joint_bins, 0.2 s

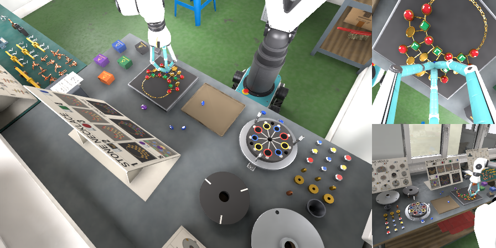R joints 100 82 -85 116 -90 93 -57, 447 -354 43, 0 0 -100, 2 -100 0, 1, tips 0 -5 200, 6 4 200, -7 4 200. Torso joints 187. Base. Camera 898 60 668, -37 -29 -88, -51 86 -7

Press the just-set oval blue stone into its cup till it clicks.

128 128 128 128 128 128 128 0 128 132 126 123 125 125 133 124 125 128 128 128 128
